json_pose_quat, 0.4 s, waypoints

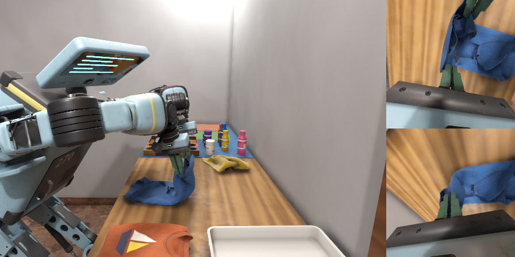R 527 -52 129, 23 18 -96, -97 5 -22, 4. L 532 74 140, 23 -18 -95, -97 -5 -23, 4. Base. Camera 672 -858 455, -12 97 -22, 99 13 2
{"right": {"position": [0.527, -0.052, 0.129], "rotation": [0.148, -0.690, 0.709, -0.015], "gripper": 0.004}, "left": {"position": [0.532, 0.074, 0.140], "rotation": [0.016, -0.710, 0.688, -0.150], "gripper": 0.004}, "base": [0.000, 0.000, 0.000]}

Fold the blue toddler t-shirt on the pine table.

{"right": {"position": [0.491, -0.052, 0.133], "rotation": [0.150, -0.690, 0.708, -0.020], "gripper": 0.006}, "left": {"position": [0.490, 0.074, 0.145], "rotation": [0.020, -0.709, 0.688, -0.152], "gripper": 0.006}}
